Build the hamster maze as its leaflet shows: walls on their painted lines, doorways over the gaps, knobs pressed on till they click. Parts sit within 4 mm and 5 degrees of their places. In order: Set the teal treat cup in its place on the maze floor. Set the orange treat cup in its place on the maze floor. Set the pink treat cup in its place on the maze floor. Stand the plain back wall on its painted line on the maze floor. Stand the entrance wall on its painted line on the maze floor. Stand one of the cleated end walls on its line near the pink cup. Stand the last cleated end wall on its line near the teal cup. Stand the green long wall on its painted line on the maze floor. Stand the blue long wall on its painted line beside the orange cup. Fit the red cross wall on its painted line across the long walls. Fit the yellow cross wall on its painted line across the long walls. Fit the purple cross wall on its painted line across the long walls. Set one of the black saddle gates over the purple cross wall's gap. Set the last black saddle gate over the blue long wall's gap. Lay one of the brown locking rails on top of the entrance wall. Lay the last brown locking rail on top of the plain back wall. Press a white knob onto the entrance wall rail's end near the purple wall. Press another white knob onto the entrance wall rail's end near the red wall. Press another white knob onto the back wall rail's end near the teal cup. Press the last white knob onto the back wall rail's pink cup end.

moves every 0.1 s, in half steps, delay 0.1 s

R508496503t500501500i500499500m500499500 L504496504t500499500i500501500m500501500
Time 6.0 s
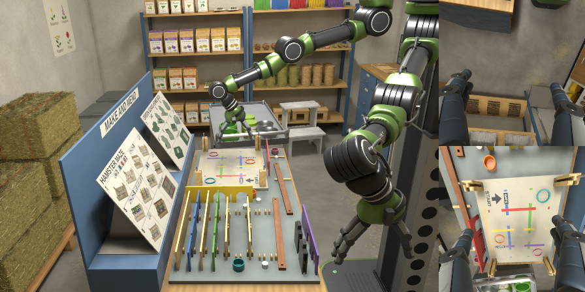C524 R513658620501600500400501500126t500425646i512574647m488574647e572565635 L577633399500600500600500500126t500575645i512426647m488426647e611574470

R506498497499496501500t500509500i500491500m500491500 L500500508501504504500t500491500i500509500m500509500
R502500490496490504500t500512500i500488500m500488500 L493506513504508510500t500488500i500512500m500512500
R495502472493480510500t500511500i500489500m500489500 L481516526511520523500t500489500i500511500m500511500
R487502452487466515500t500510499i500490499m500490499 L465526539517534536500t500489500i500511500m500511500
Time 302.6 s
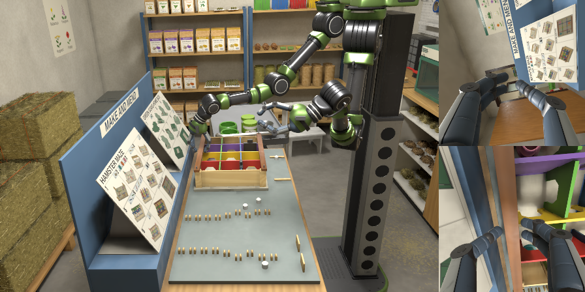C524 R470681649504600500600496497030t500475645i512523646m488523646e566613679 L531599521401500515495594467012t500515645i512486647m488486647e619640574

R522438506t500501500
R549448511503500500500
R580468518507500499500
R614486525509500497500
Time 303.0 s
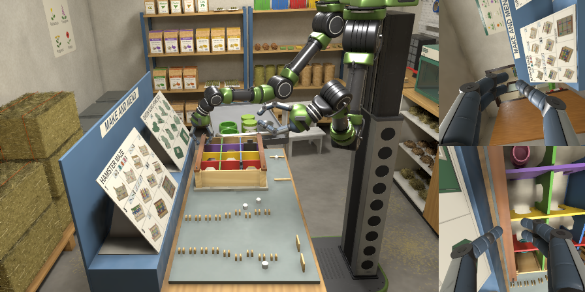C524 R475672650503600500600497497030t500476645i512523646m488523646e570617681 L531599521401500515495594467012t500515645i512486647m488486647e619640574

R638494530510500496500
R652500533511500498500
R656500534511500498500
R659500534513500496500
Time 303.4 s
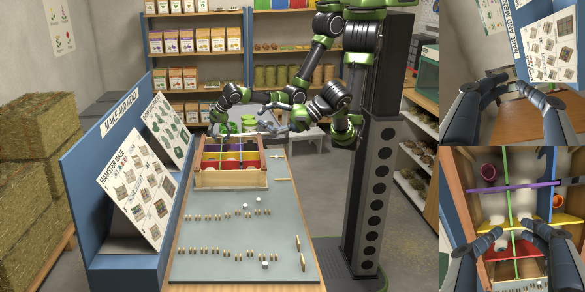C524 R499671655504600506600496497030t500476645i512523646m488523646e588631685 L532599521401500515495594467012t500515645i512486647m488486647e619640574

R659500534511502495500
R657502536511502495500
R656502534511500495500
R656502534513500496500
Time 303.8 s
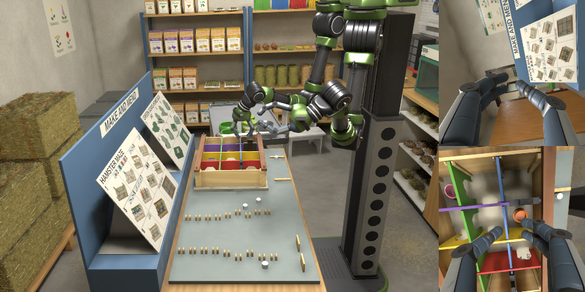C524 R530671662506599514600495496030t500476645i512523646m488523646e615641695 L532599521401500515495594467012t500515645i512486647m488486647e619640574

R656506534513500496500
R649522533510502496500
R635542529510502496500
R605566524507500496500
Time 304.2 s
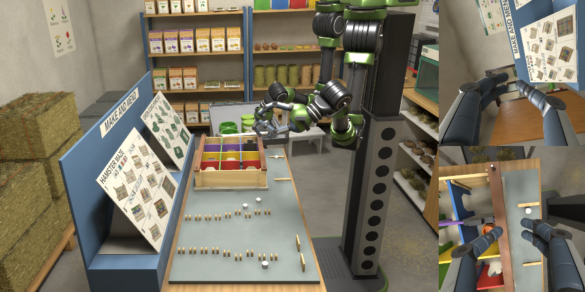C524 R553673667507598520600494495030t500476645i512523646m488523646e630643704 L532599521401500515495594467012t500515645i512486647m488486647e619640574

R574580518506500497500
R541588511
R520584503501500499500
R507566502
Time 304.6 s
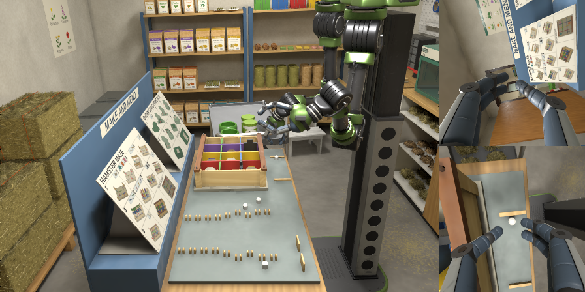C524 R565687670508597523600493495030t500476645i512523646m488523646e641642714 L532599521401500515495594467012t500515645i512486647m488486647e619640573

R503544500
R501524501
R501512501
hold
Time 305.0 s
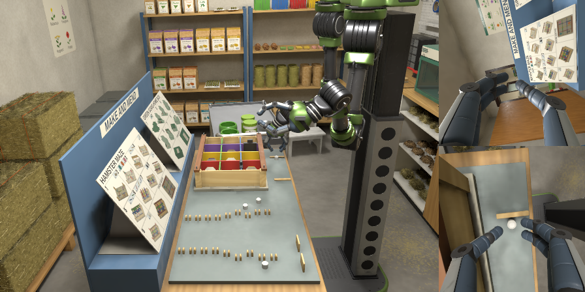C524 R565695670509597524600492495030t500476645i512523646m488523646e642642715 L531599521401500515495594467012t500515645i512486647m488486647e619640573

hold
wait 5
R500510497
R499520496
R500536497
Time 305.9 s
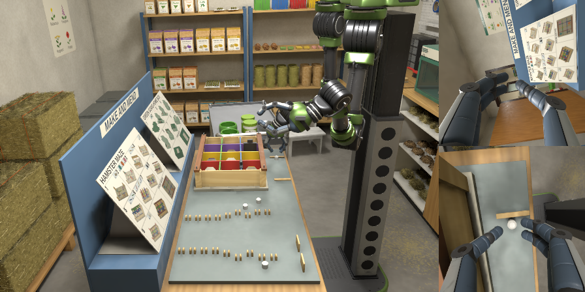C524 R565696670509597523600492495030t500476645i512523646m488523646e641642714 L531599521401500515495594467012t500515645i512486647m488486647e619640573

R501544501
R504544504
R504532507
R504518507
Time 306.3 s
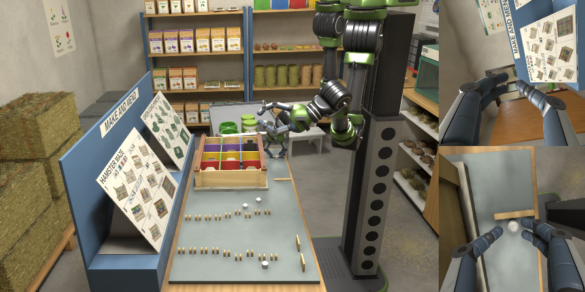C524 R565704670509597524600492495030t500476645i512523646m488523646e641642714 L531599521401500515495594467012t500515645i512486647m488486647e619640573

hold
hold
hold
Rt500504500i500496500m500496500
R503500500t500511500i500489500m500489500
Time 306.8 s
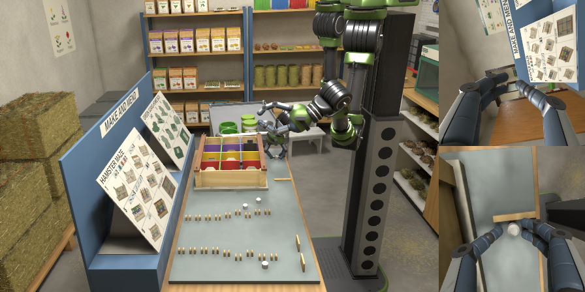C524 R565705670509597523600492495028t500477645i512523646m488523646e641642714 L531599521401500515495594467012t500515645i512486647m488486647e619640573

Rt500503499i500498499m500498499
Rt500502500i500498500m500498500
Rt500501500i500499500m500499500
Rt500506499i500495499m500495499
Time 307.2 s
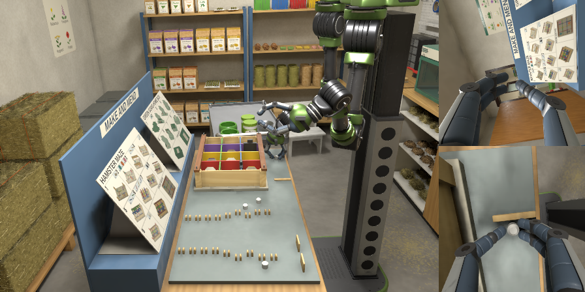C524 R565705670509597523600492495019t500482645i512518646m488518646e641642714 L531599521401500515495594467012t500515645i512486647m488486647e619640573

Rt500502500i500498500m500498500
Rt500503500i500496500m500496500
Rt500502500i500498500m500499500
Rt500507497i500495498m500495498
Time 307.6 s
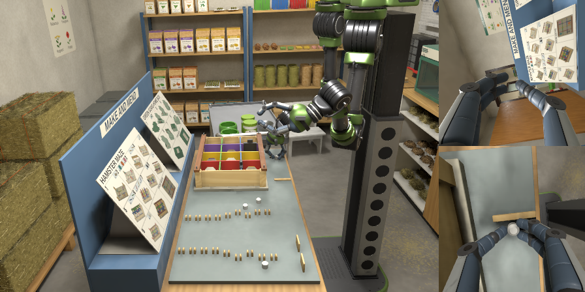C524 R565705670509597523600492495013t500485645i512515647m488515646e641642714 L531599521401500515495594467012t500515645i512486647m488486647e619640573

Rt500511495i500492497m500493497
hold
Ri500492497m500492497
R501500501t500509497i500491497
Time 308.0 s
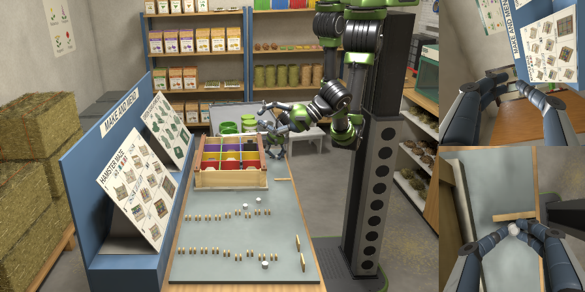C524 R565705670509597523600492495010t500487644i512515646m488514646e641642714 L531599521401500515495594467012t500515645i512486647m488486647e619640573

hold
hold
R501486501
R503466503
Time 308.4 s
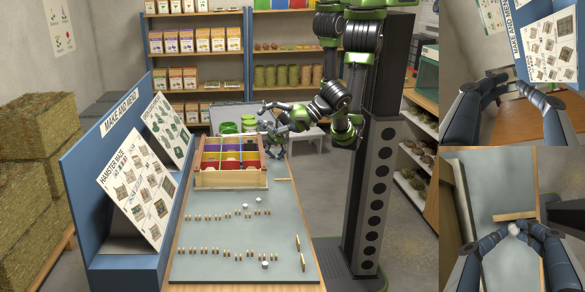C524 R565705670509597523600492495010t500487644i512515646m488514646e641642714 L531599521401500515495594467012t500515645i512486647m488486647e619640573

R503434503
R503408503
R500388506500502500500
R493382513500504500500
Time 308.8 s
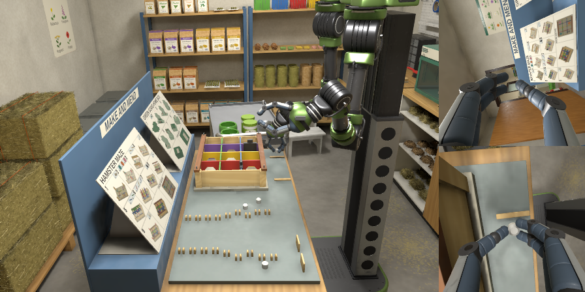C524 R565691670509597523600493495010t500487644i512515646m488514646e642642715 L531599521401500515495594467012t500515645i512486647m488486647e619640573

R476384533501510499500
R457396557501516499500
R435424583501524499500
R419452601500530500500
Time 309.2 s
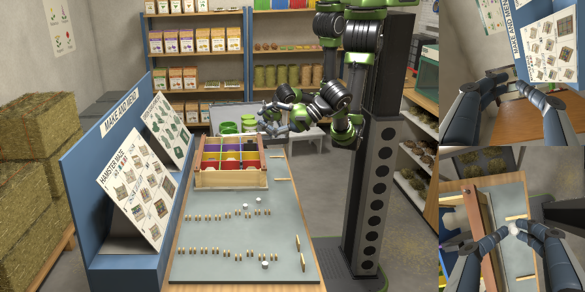C524 R560674676510597522599492488010t500487644i512515646m488514646e640642711 L532599521401500515495594467012t500515645i512486647m488486647e619640573

R422482601501530501500
R434502587501524501500
R459518558503516500500
R478522532
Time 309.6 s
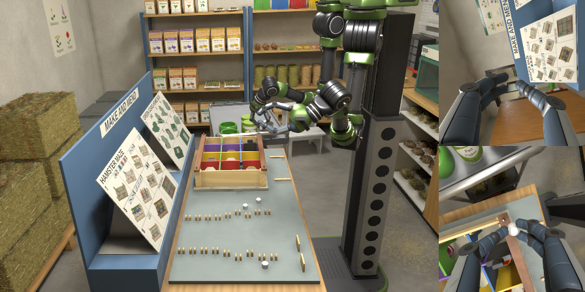C524 R546671693515597520595492471010t500487644i512515646m488514646e632643705 L531599521401500515495594467012t500515645i512486647m488486647e619640573

R493520513501504501500
R497512506
hold
hold
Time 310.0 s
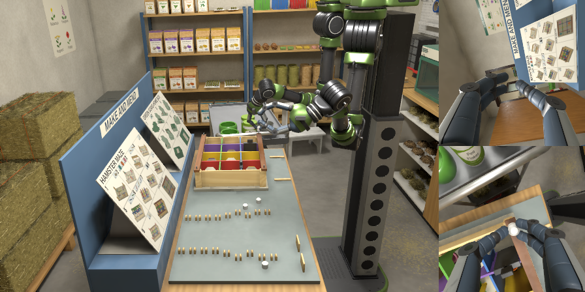C524 R545674695515597520595492469010t500487644i512515646m488514646e632643704 L532599521401500515495594467012t500515645i512486647m488486647e619640574

hold
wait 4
R503502503
R501506504499500499500
R500512503
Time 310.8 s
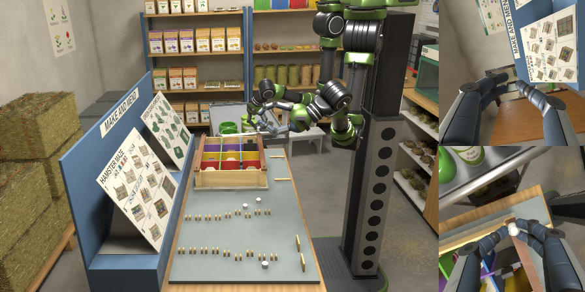C524 R544674695514597520595492469010t500487644i512515646m488514646e632643705 L532599521401500515495594467012t500515645i512486647m488486647e619640573

R500514503
R501514501
R504512502
R503510500
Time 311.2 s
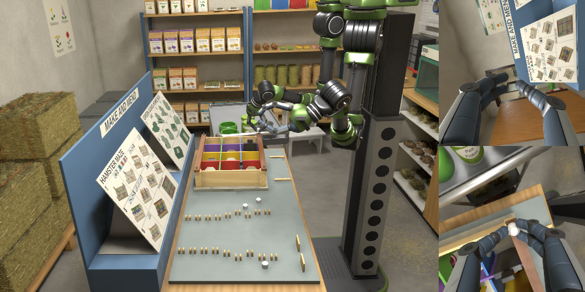C524 R544676695515597520595491469010t500487644i512515646m488514646e632643705 L531599521401500515495594467012t500515645i512486647m488486647e619640573

R501508501
R501506501
hold
hold
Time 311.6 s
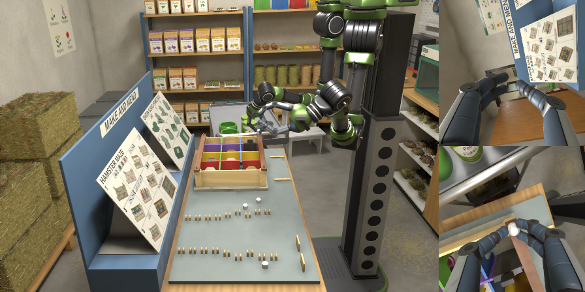C524 R544678695515597520595491469010t500487644i512515646m488514646e632643705 L531599521401500515495594467012t500515645i512486647m488486647e619640573

hold
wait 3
Rt500517492i500484493m500486495
Rt500528484i500475487m500477489
R503502503t500531480i500471485m500474487
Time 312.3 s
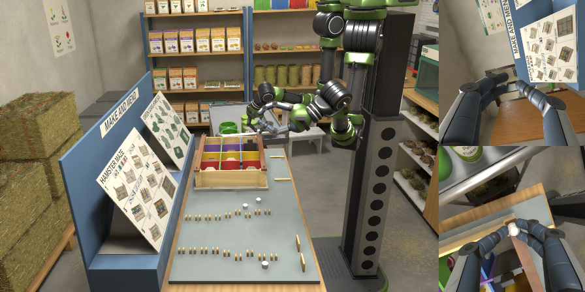C524 R544678695515597520595491469009t500488644i512514646m488513646e632643705 L531599521401500515495594467012t500515645i512486647m488486647e619640573

R503506503i500471485m500474487
R504514502m500473486
R504520502t500529482
R506524500
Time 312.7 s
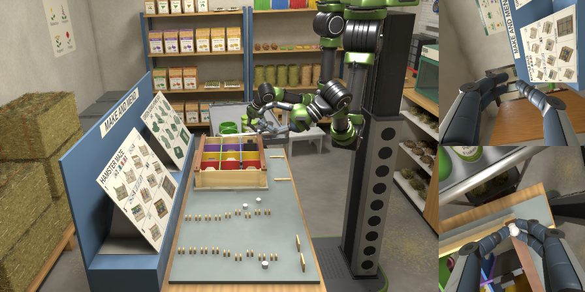C524 R544679695515597520595492469007t500489643i512514646m488513645e633643705 L532599521401500515495594467012t500515645i512486647m488486647e619640574

R506528500
R507528502t500530481i500473487m500474487
hold
hold
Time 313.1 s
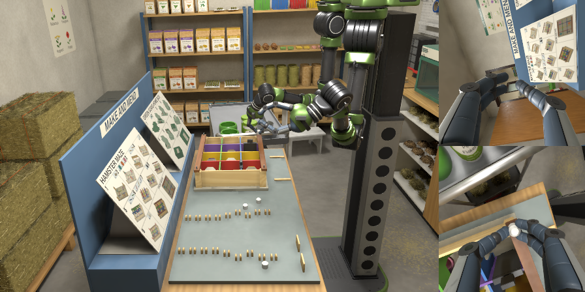C524 R544680695514597520595492469007t500489643i512514645m488513645e633643705 L532599521401500515495594467012t500515645i512486647m488486647e619640574

R506518500
R504510502
R504502502
R504498502
R504496502
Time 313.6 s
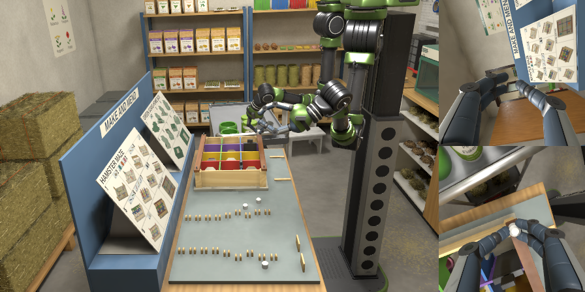C524 R544679695515597520595492469007t500490642i512514646m488513645e632643705 L532599521401500515495594467012t500515645i512486647m488486647e619640574

R504496502
hold
hold
hold
hold
